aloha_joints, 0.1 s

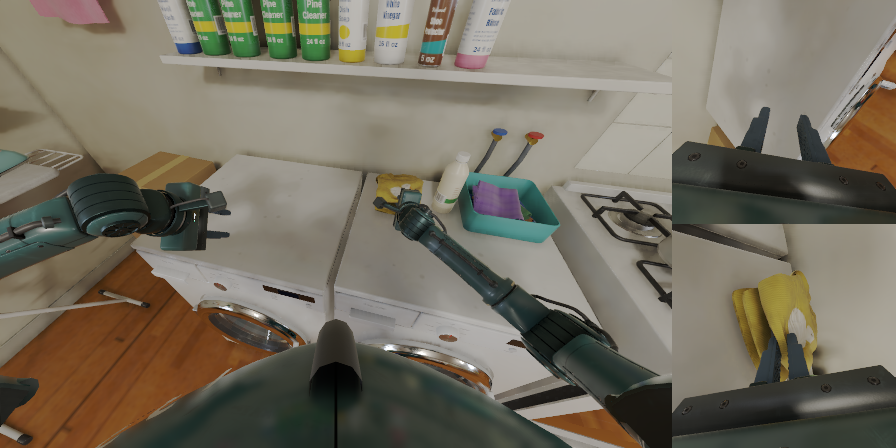R joints 35 27 -45 87 -10 -52 -26, 659 -202 913, 91 -9 -41, 40 -12 91, 11. L joints 52 71 -53 135 53 -71 -31, 449 241 1023, 62 -15 -77, -77 1 -63, 36. Torso joints 428. Base. Head 0 45. Camera 111 0 1359, 71 0 -71, 0 -100 0
[0.913, 1.237, -0.932, 2.348, 0.922, -1.235, -0.549, 0.33, 0.609, 0.464, -0.777, 1.521, -0.180, -0.911, -0.451, 0.10, 0.428, 0.000, 0.000, 0.000, 0.000, 0.784]

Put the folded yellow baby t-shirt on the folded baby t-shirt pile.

[0.913, 1.237, -0.932, 2.348, 0.922, -1.235, -0.549, 0.33, 0.615, 0.464, -0.776, 1.523, -0.173, -0.916, -0.457, 0.12, 0.428, 0.000, 0.000, 0.000, 0.000, 0.784]
